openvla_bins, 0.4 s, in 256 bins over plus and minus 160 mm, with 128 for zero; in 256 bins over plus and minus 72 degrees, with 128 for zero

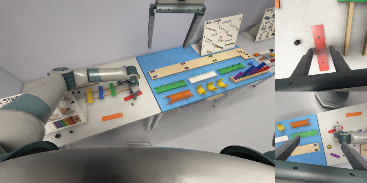R 118 -186 431, 0 52 85, -100 -2 1, 128. L -35 29 854, 0 52 85, -45 -76 47, 52. Base. Head 1 58. Camera 1539, 0 -52 -85

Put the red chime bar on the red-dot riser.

128 128 128 128 128 128 255 128 128 128 128 128 128 60 128 128 128 128 128
